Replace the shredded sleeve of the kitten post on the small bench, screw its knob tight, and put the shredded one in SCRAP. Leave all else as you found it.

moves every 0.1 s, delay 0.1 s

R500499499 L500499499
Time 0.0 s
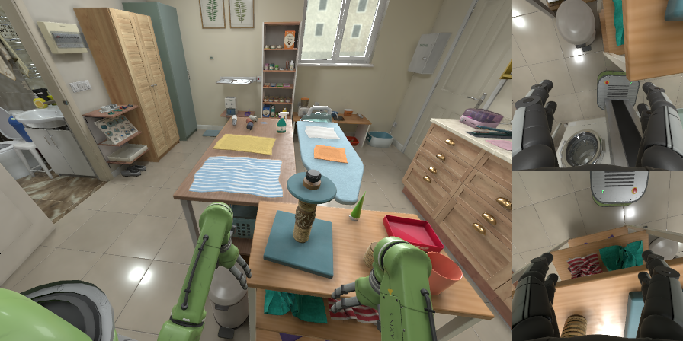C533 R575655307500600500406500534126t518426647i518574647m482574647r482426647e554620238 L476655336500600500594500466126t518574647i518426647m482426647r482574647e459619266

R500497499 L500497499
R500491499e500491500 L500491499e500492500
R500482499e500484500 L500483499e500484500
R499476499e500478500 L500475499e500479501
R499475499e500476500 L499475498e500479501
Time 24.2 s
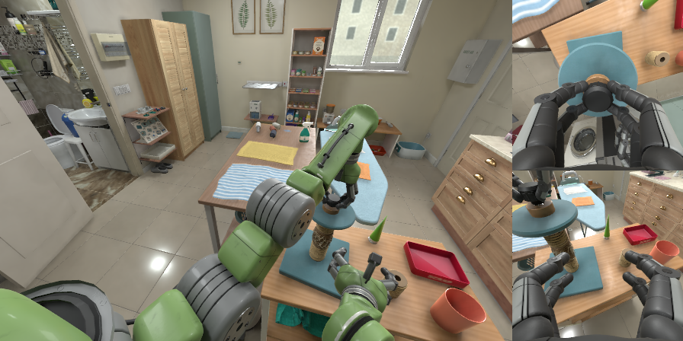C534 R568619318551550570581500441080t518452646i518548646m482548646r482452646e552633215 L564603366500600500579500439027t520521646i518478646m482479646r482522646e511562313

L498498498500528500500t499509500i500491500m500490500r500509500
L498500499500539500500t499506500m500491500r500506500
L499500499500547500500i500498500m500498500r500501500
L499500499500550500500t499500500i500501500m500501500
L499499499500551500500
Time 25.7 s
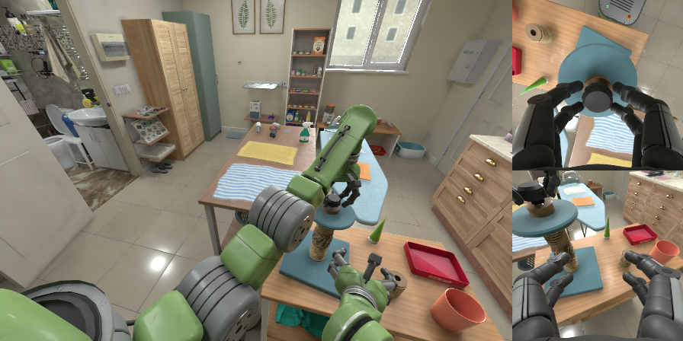C534 R568619318551550570581500441080t518452646i518548646m482548646r482452646e552633214 L564604366500600500401500512042t518529646i518471646m482471646r482529646e512567314

Re499501501 L499499498500552500500e500500500
L498499498500552500500e500499499
L498499499500552500500e500500500
L498500499500551500500e500500500
L498499499500552500500e500499500
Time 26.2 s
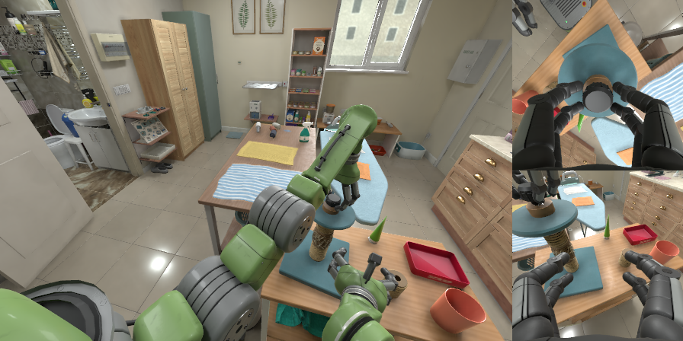C534 R568619318551550570581500441080t518452646i518548646m482548646r482452646e552633215 L564604366500600500455500589042t518529646i518471646m482471646r482529646e513567314

L498499499500552500500
Re500501501 L499499499500552500500e500501500
L499500498500552500500e499500499
L498499498500552499500e499500499
L498499499500552500500e499501500
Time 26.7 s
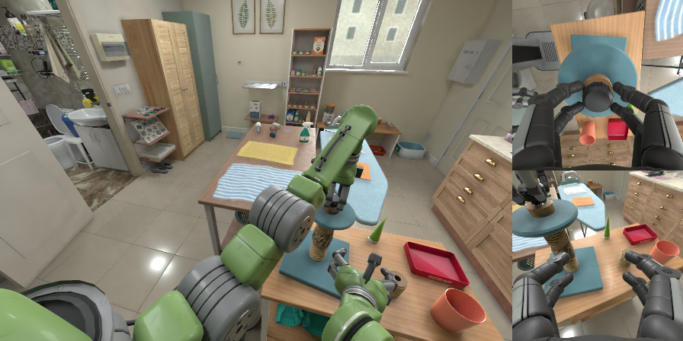C534 R568619318551550570581500441080t518452646i518548646m482548646r482452646e552633215 L564604365500600500557500582042t518529646i518471646m482471646r482529646e512567314

L498499499501552500500e500501501
L498499499500552500500
L498500499500552500500
L499499499500552500500
L498499499500538500500
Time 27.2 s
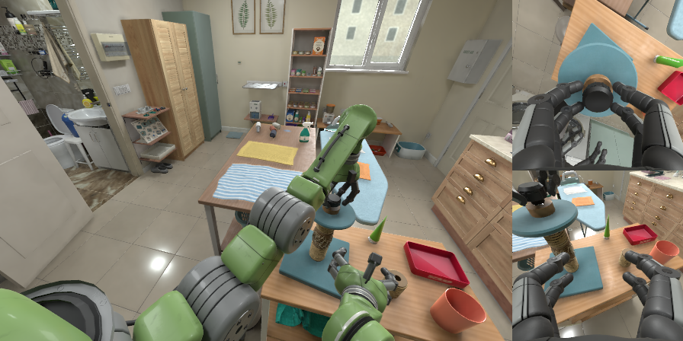C533 R568619318551550570581500441080t518452646i518548646m482548646r482452646e552633215 L564604366500600500600500508042t518529646i518471646m482471646r482529646e513568314

L498499498500517500500
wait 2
L498499499
hold
Lt500498500i500502500m500503500r500498500
L498499499500498499500t500496500i500504500m500505500r500496500
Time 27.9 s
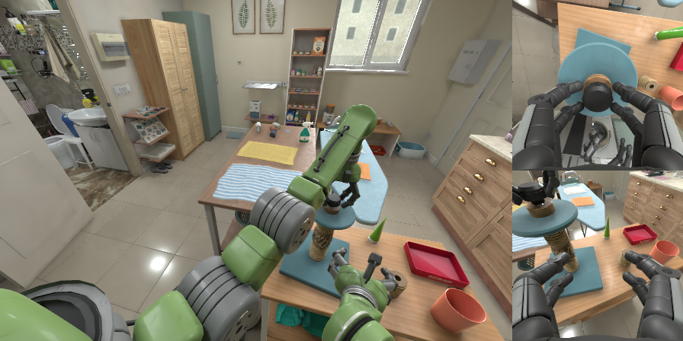C533 R568619318551550570581500441080t518452646i518548646m482548646r482452646e552633215 L564603366500600500599500484042t518529646i518471646m482471646r482529646e513569314

L498499499500496499500
L498500499500495500500t500496500i500504500m500505500r500496500
L498499498500495500500t500496500i500504500m500505500r500496500
L499499498500493500500i500504500m500505500
L499499499500489500500t500496500i500504500m500505500r500496500
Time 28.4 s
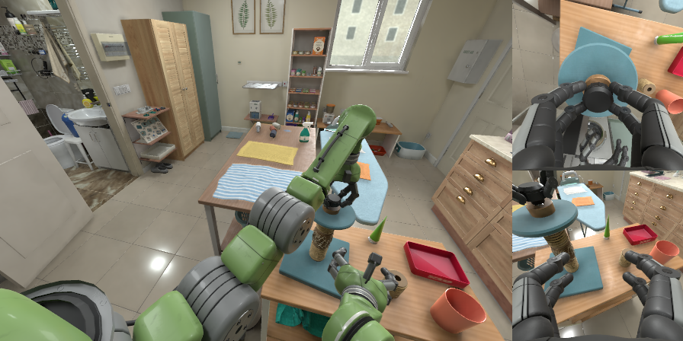C534 R568619318551550570581500441080t518452646i518548646m482548646r482452646e552633215 L564603366500600500600500490031t518523646i518476646m482477646r482524646e513568314

L499499499500478500500t501500500i500501500m500502499r500499500
L498499499500467500500t500487495i500519493m500520492r500481493
L498499499501457500500t500475489i500535483m500536481r500465483
L499499499501451500500t500473487i500538479m500538478r500462479
L499498499500449500500t500474487i500538479m500539478r500462479e499496499
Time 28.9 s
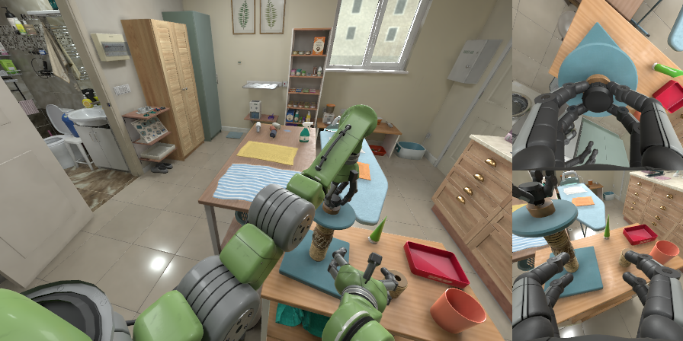C533 R568619318551550570581500441080t518452646i518548646m482548646r482452646e552633215 L564604366500600500588500547022t519519645i518481645m482481645r482519645e512564313

L498498499500448499500t499472485i500541475m500542474r500460475e500500501
L498498499500448499500e500500500
L498498499500448500500e500499501
L498498499500448500500e501500501
L498498499500448500500e501500501
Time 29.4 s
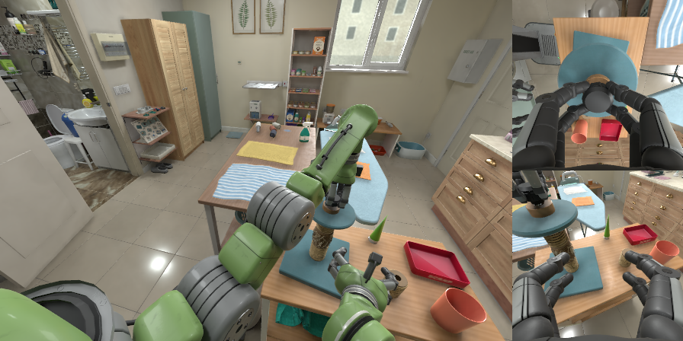C534 R568619318551550570581500441080t518452646i518548646m482548646r482452646e552633215 L564603366500600500510500600021t519518645i518481645m482482645r482519645e512564313

L498498499500448500500e501499501
L498498499500448500500e501499500
L498498498500448500500e500500500
L498498498500448500500
L498498498500448500500e500497500
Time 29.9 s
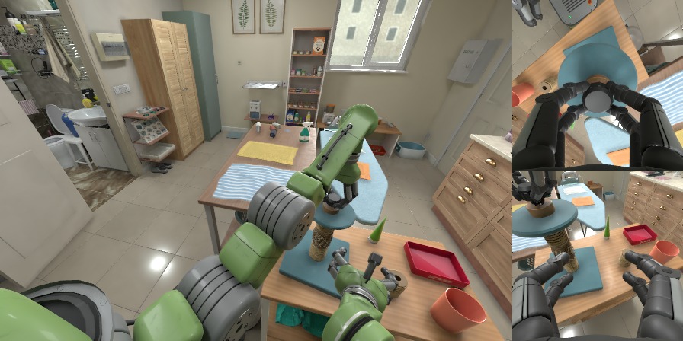C534 R568619318551550570581500441080t518452646i518548646m482548646r482452646e552633215 L564603366500600500423500564021t519518645i518481645m482482645r482519645e511563313

L498498498501448500500e501501501
L498498498500448500500e501501501
L498498498500448500500e500499502
L498498498500448500500e500499501
L498498498500448500500e500500501
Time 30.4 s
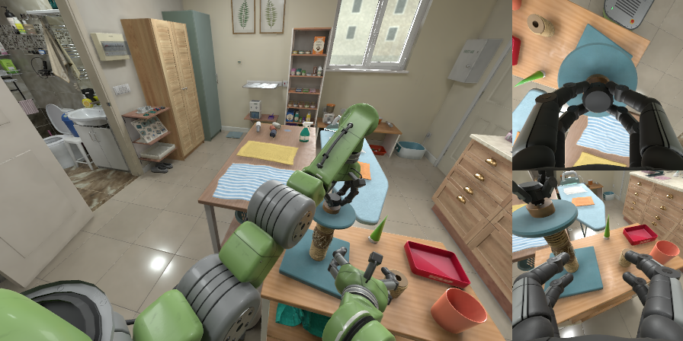C534 R568618318551550570581500441080t518452646i518548646m482548646r482452646e552633215 L564603365500600500402499481021t519518645i518481645m482482645r482519645e512563313

L498498498500448500500i501540475m501541475r501460475e500500501
L498498498500448500500e500500501
L498498498500448500500e500500501
L498498498501448500500e500499500
L499498498501448500500e500499500
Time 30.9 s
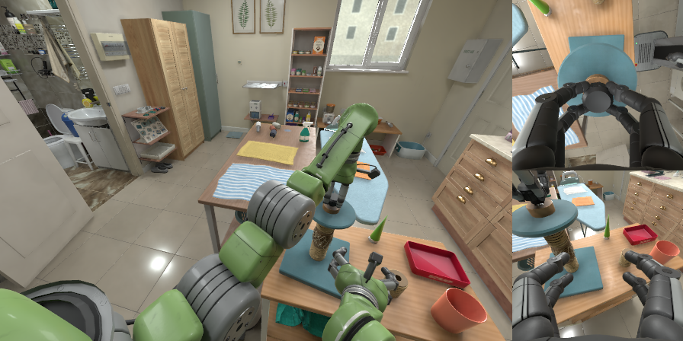C534 R568618318551550570581500441080t518452646i518548646m482548646r482452646e552633215 L564603366500600499460499408021t519518645i518481645m482482645r482519645e512563313

L499498498500448499500i501540475m501541475r501460475e500499501
L499498498500448499500i501540475m501541475r501460475e500498501
L499498498500448500500i501540475m501541475r501460475e500499501
L499498498500448500500i501540475m501541475r501460475
L499498498500452500500i501540475m501541475r501460475e500495500
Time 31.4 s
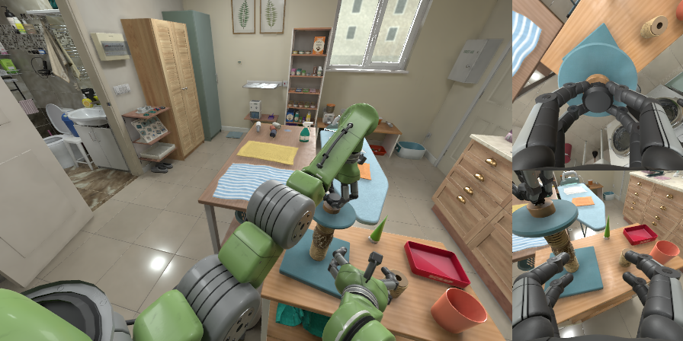C534 R568618318551550570581500441080t518452646i518548646m482548646r482452646e552633215 L564603365500600500554500416021t519518645i518481645m482482645r482519645e512563313

L499498499500471500500i501540475m501541475r501460475
Li502540475m502541475r502460475
Li502540475m502541475r502460475
Li502540475m502541475r502460475
Lt499480491i501530485m501531485r501470485
L499498499500502500500t500494498i500510497m500510497r500490497
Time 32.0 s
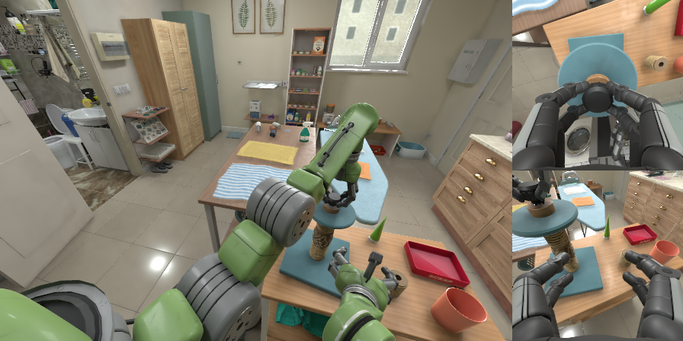C533 R568618318551550570581500441080t518452646i518548646m482548646r482452646e552633215 L564603366500600500585500448021t519518645i518481645m482482645r482519645e512561313

L499498499500504500500t500501500i500499500m500499500r500501500
L499498499500505499500t500501500
L499499499500506499500t500501500i500499500m500499500r500501500
L498499499500507500500t500502500m500499500r500501500
L498499499500511500500t499506500i500496500m500494500r500505500
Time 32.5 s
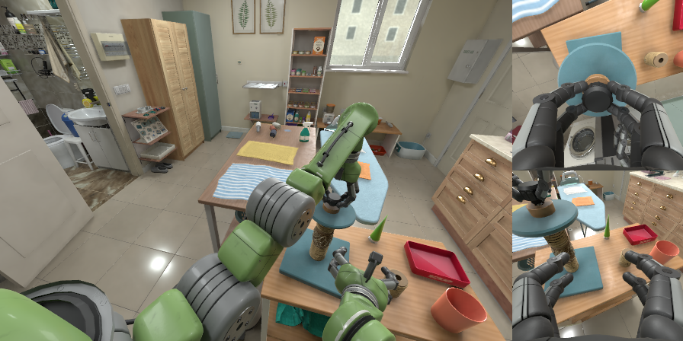C533 R568618318551550570581500441080t518452646i518548646m482548646r482452646e552633215 L564602366501600500581499441027t520521645i518478646m482479646r482522646e511562313

L499499499500523500500t499508500i500494500m500492500r500507500e502509502
Re500497499 L499500498500534500500t499506501i500494500m500491500
L498500498500543500500m500496501r500503501
L498499499501549500500i500499501
L498500499500551500500m500501500e501502501
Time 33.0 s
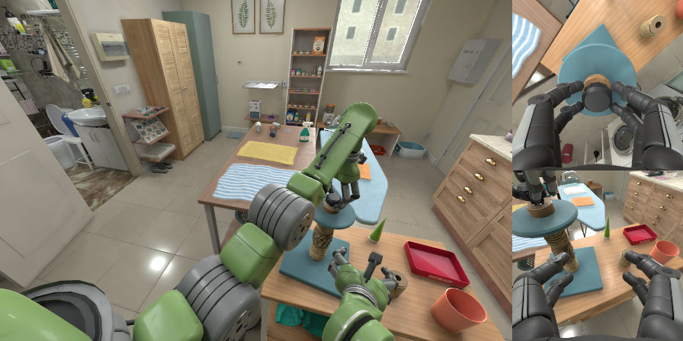C534 R568618318551550570581500441080t518452646i518548646m482548646r482452646e552632215 L564603366500600500535500406041t519529646i518471646m482470647r482529646e512565314

L498499499500552500500
L498500499500552500500e500500501
L498501499500552500500e500499500
L498499499500552500500
Re499501501 L498499498500552500500e500498500
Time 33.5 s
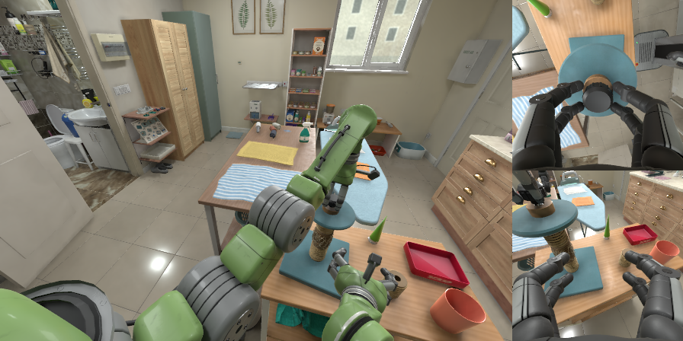C533 R568619318551550570581500441080t518452646i518548646m482548646r482452646e553633214 L564604366500600500442500419041t519529646i518472647m482471646r482529647e512567314

L498499498500552500500
Re499501501 L499499499500551500500e501499501
L499500499500551500500
Re499501501 L498499499500552500500e500499500
Re499502501 L498499499500552500500e500497499
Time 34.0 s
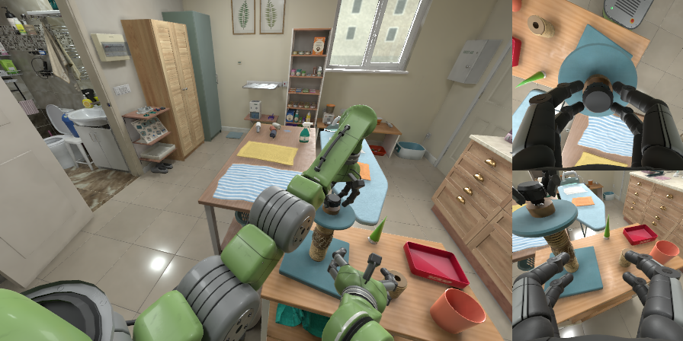C534 R568619318551550570581500441080t518452646i518548646m482548646r482452646e552633214 L564604366500600500401500512041t519529646i518472647m482471646r482529647e513567314

L498499499500552500500e500499500
L498499498500553500500e500501500
L498499498500552500500
Re499501501 L499499499500552500500e500501500
L499500499500552500500e500500500
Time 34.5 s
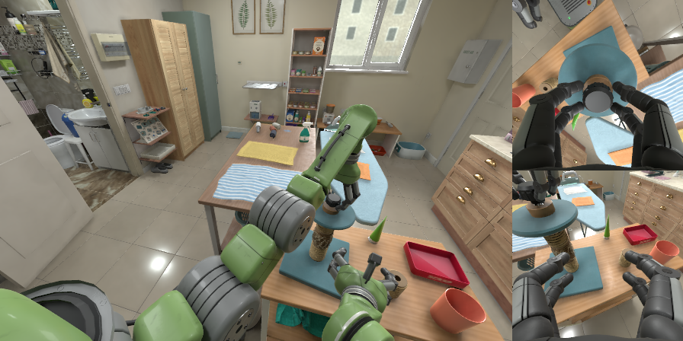C533 R568619318551550570581500441080t518452646i518548646m482548646r482452646e552633215 L564604366500600500455500589041t519529646i518472647m482471646r482529647e513567314

L498499499501551500500e499500499
L498499498500551500500e499500499
L498499498500552500500e500500500
L498499499500552500500
L498499499500552500500e500502501
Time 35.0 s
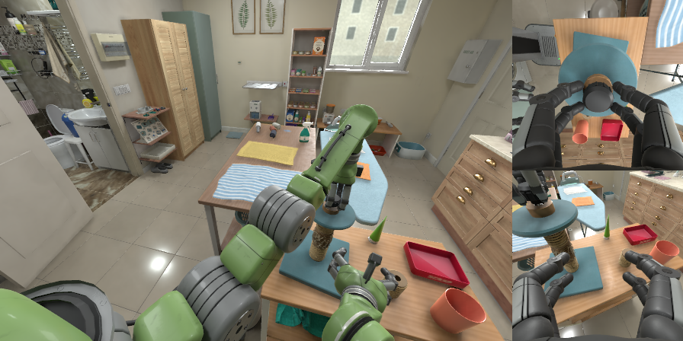C533 R568619318551550570581500441080t518452646i518548646m482548646r482452646e552633215 L564603366500600500540500592041t519529646i518472647m482471646r482529647e512567314

L498499499500552500500e499499500
L498499499500552500500e499500500
L499500499500552500500
L499499499500552499500e501504502
L498499498500547499500
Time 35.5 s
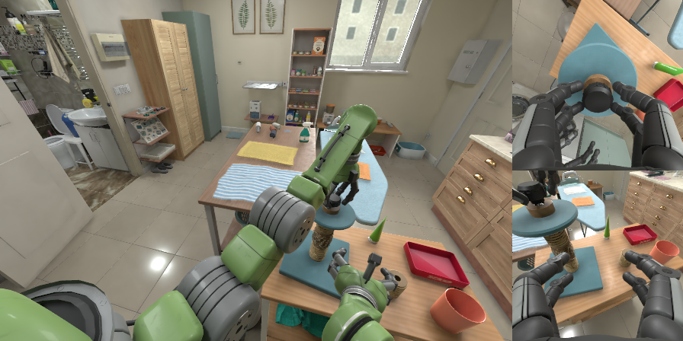C533 R568619318551550570581500441080t518452646i518548646m482548646r482452646e552634215 L564604366500600500598500518041t519529646i518472647m482471646r482529647e513568314

L498499499500528500500
hold
L498499499500501500500
hold
Lt500497500i500504500m500503500r500496500
L498500498500498500500t500496500i500506500m500504500r500495500
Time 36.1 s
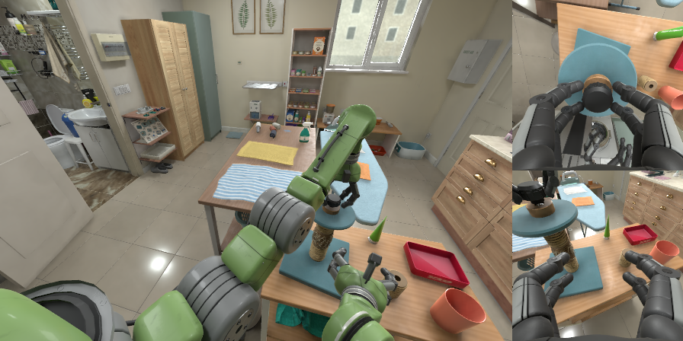C534 R568619318551550570581500441080t518452646i518548646m482548646r482452646e552634215 L564603366500600500599500483041t519529646i518472647m482471646r482529647e513569314

L498500498500496500500t500496500m500504500r500495500
L499499498500495500500t500496500i500506500m500504500r500495500
L499499499501495500500t500496500i500506500m500504500r500495500
L498499499501493500500t500496501i500501500m500504501r500495500
L498499498500489500500t500496500m500504500r500500499
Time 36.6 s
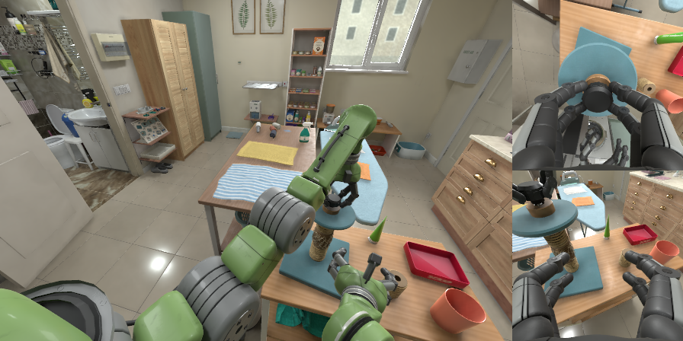C534 R568619318551550570581500441080t518452646i518548646m482548646r482452646e552634215 L564604366500600500599500490029t519523646i518478647m482477646r482522647e513569314

L498499499500478500500t499500500m500505500r500500499
L498499499500467500500t500498499i500505499m500503499r500496499
L498499498500457499500t500493498i500512496m500509497r500488497
L498499499500451499500t500488496i500517494m500515495r500483495
L499499499500448500500t500488496i500517494m500515494r500483494e500495500
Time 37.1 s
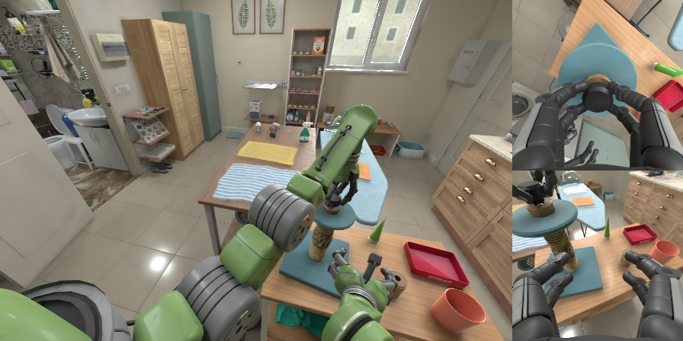C534 R568619318551550570581500441080t518452646i518548646m482548646r482452646e552633215 L564604366500600500592500538026t518521647i518479647m482479647r482521647e512566313

L498499499500448500500t500488496i500518494m500517494r500482494e501501501
L498499498500448500500t500487495i500520492m500519492r500480492e500500501
L498498498500448500500t500486495i500521492e500499501
L498498499500448500500m500519493r500479492e501500501
L498498499500448500500e501500501
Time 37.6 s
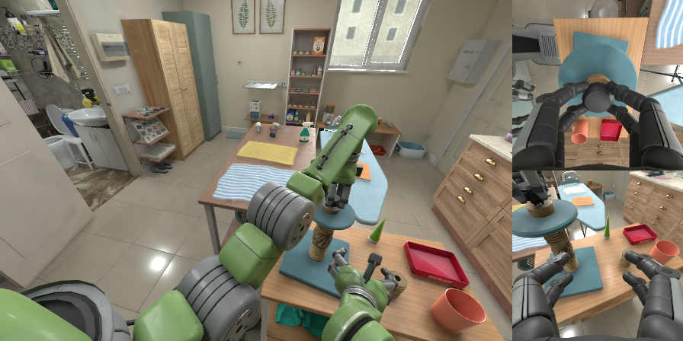C534 R568619318551550570581500441080t518452646i518548646m482548646r482452646e552633215 L564603366500600500520500598023t519520646i518480646m482481646r482520646e512564313

L498498498500448500500e500498501
L498498498500448500500e500499501
L498498498500448500500e500500501
L498498498500448500500
L498498498500448500500e500498501
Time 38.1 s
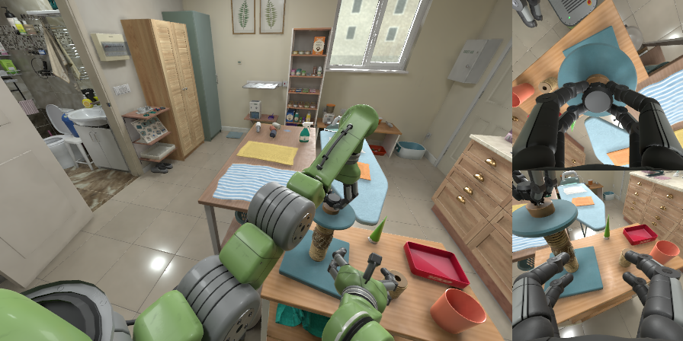C534 R568619318551550570581500441080t518452646i518548646m482548646r482452646e552633214 L564603365499600500430500572023t519519646i518480647m482481646r482519646e512564313

L498498498500448499500e500502502
L498498498500448499500e500502501
L498498498500447500500e500499501
L498498498500447500500e501499501
L499498498500448500500e501500501
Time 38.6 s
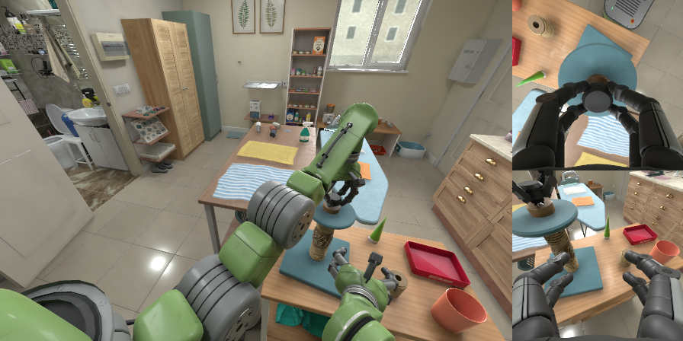C534 R568618318551550570581500441080t518452646i518548646m482548646r482452646e552633215 L564603365500600499402500482023t519519646i518480647m482480646r482519646e512563313

L499498498500448500500e500500501
L499498498500448500500e500499501
L498498498501448500500e500499500
L499497498501448500500e500500501
L499497499500448499500e500499501
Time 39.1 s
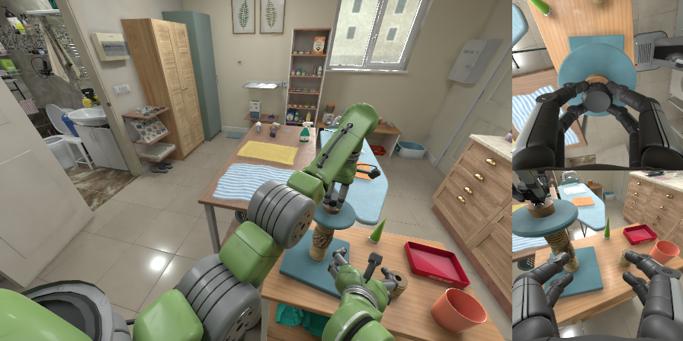C534 R568618318551550570581500441080t518452646i518548646m482548646r482452646e552633215 L564603365500600500460500408023t519519646i518480647m482480646r482519646e512563313

L498497499500448499500e500498501
L498496498500448500500e500498500
L499496499500448500500e500497500
L499495499501448500500e500495500
L498495498501452500500e500495500
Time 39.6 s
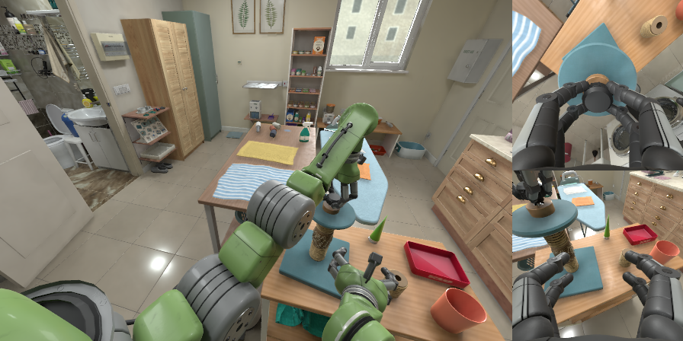C534 R568619318551550570581500441080t518452646i518548646m482548646r482452646e552633215 L564603365500600499554500416023t519519646i518480647m482480646r482520646e511563313

L498495499500471500500
hold
hold
Lt499488495i501520492r501481492
L498496499501502499500t500494498i500510497m500509497r500490497
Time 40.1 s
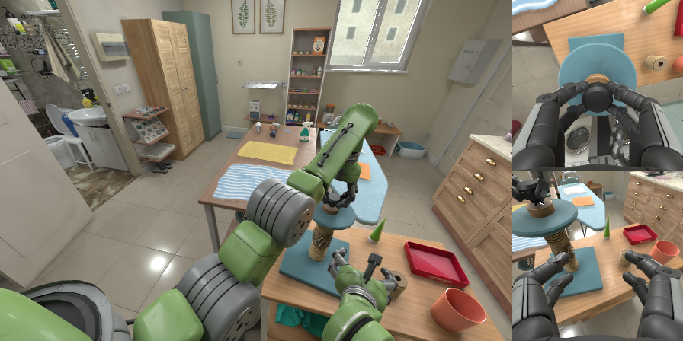C534 R568619318551550570581500441080t518452646i518548646m482548646r482452646e552633215 L564603365500600499585500448023t519519646i518480647m482480646r482519646e511562313

L498497498501504499500t501500500i500500501m500499500r500500501
L498498498500505500500t500501500i500499500r500501500
L499500499500506500500t500501500i500499500m500498500r500501500
L499500499500507500500t499502500i500499499m500498500r500501499
L498500499500510500500t500503499i500498499m500497499r500503499
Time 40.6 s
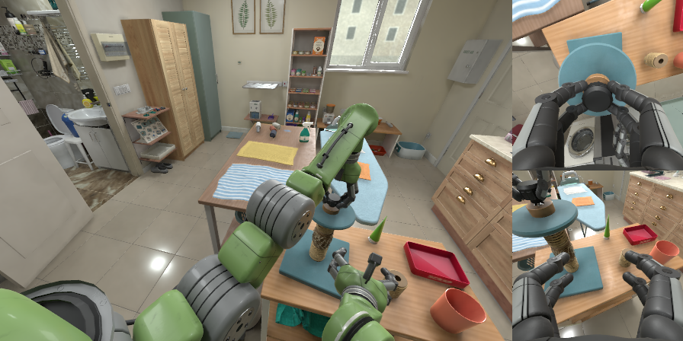C534 R568619318551550570581500441080t518452646i518548646m482548646r482452646e552633215 L564603366500600500582500442028t519521647i518477648m482479647r482522647e511563313

L498500499500521500500t499508500i500493499m500492500r500508499
L498501499500533500500t499506500m500492500r500506500
L498501499500542500500i500496500m500495500
L498500499500549500500t500501500m500499500
L498499498500551500500
